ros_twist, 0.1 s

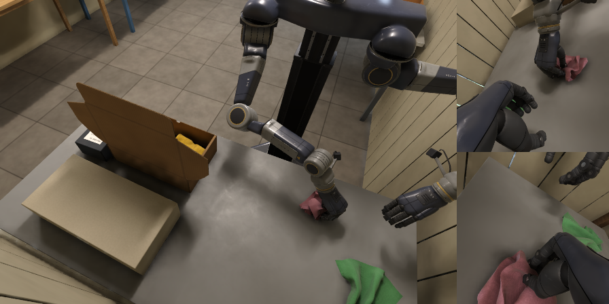R 427 239 795, -1 -2 -100, 33 94 -2, 0, tips 16 34 124, 21 48 125, 4 49 126, -13 47 121, -28 50 109. L 409 407 908, 0 0 -100, -64 76 0, 40, tips 15 -19 124, 21 -74 125, 4 -74 125, -12 -75 122, -28 -77 110. Base. Camera 918 31 1642, -55 -21 -81, -40 91 4

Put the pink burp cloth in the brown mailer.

right_twist: {linear: {x: -0.007, y: -0.017, z: 0.049}, angular: {x: 0.00, y: 0.00, z: 0.00}}
right_gripper: {position: 0.000}
right_thumb: {thumb_x: 0.000, thumb_y: 0.000, thumb_z: 0.000}
right_index: {index_x: 0.000, index_y: 0.000, index_z: 0.000}
right_middle: {middle_x: 0.000, middle_y: 0.000, middle_z: 0.000}
right_ring: {ring_x: 0.000, ring_y: 0.000, ring_z: 0.000}
right_little: {little_x: 0.000, little_y: 0.000, little_z: 0.000}
left_twist: {linear: {x: 0.000, y: 0.000, z: 0.000}, angular: {x: 0.00, y: 0.00, z: 0.00}}
left_gripper: {position: 0.040}
left_thumb: {thumb_x: 0.000, thumb_y: 0.000, thumb_z: 0.000}
left_index: {index_x: 0.000, index_y: 0.000, index_z: 0.000}
left_middle: {middle_x: 0.000, middle_y: 0.000, middle_z: 0.000}
left_ring: {ring_x: 0.000, ring_y: 0.000, ring_z: 0.000}
left_little: {little_x: 0.000, little_y: 0.000, little_z: 0.000}
cmd_vel: {linear: {x: 0.000, y: 0.000}, angular: {z: 0.00}}
